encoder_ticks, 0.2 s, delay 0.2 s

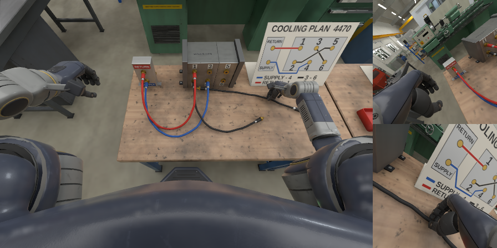R joints 74 50 -80 70 42 -47 12, 541 -457 880, 0 1 -100, 97 -25 0, 4, tips 15 34 126, 20 54 126, 4 52 126, -12 47 122, -28 49 110. L joints 104 95 -81 137 68 -53 44, 383 299 1154, 20 0 -98, -98 -1 -20, 26, tips 15 -26 124, 21 -67 125, 4 -67 125, -13 -68 121, -27 -70 109. Torso joints 683. Base. Head 0 66. Camera 92 0 1520, 41 0 -91, 0 -100 0
2885,2613,1133,2842,2526,1510,2188,4,15,34,126,20,54,126,4,52,126,-12,47,122,-28,49,110,3233,3128,1121,3605,2825,1445,2547,26,15,-26,124,21,-67,125,4,-67,125,-13,-68,121,-27,-70,109,683,0,0,2048,2048,2798

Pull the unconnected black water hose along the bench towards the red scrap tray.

3021,2606,1119,2856,2565,1516,2118,0,17,57,118,20,42,122,4,45,123,-12,47,122,-27,49,110,3232,3127,1118,3605,2821,1445,2549,26,15,-26,124,21,-67,125,4,-67,125,-12,-68,121,-27,-70,109,683,0,0,2048,2048,2797
